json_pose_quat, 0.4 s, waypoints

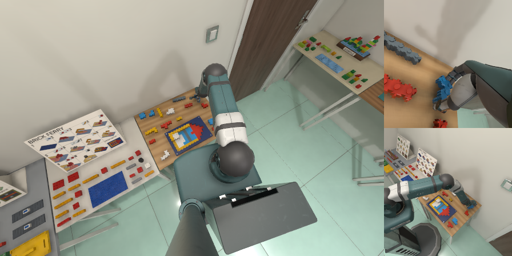R 685 -83 37, 2 -1 -100, 99 -14 2, 60, tips 16 5 125, 21 81 126, 4 80 126. Base. Camera -1 157 994, 40 -11 -91, -27 -96 0
{"arm": {"position": [0.685, -0.083, 0.037], "rotation": [0.011, 0.755, 0.656, 0.002], "gripper": 0.060, "thumb": [0.016, 0.005, 0.125], "index": [0.021, 0.081, 0.126], "middle": [0.004, 0.080, 0.126]}, "base": [0.000, 0.000, 0.000]}

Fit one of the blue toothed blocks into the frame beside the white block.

{"arm": {"position": [0.563, 0.006, 0.071], "rotation": [0.008, 0.709, 0.706, 0.002], "gripper": 0.045, "thumb": [0.017, 0.024, 0.124], "index": [0.020, 0.071, 0.125], "middle": [0.005, 0.071, 0.124]}}
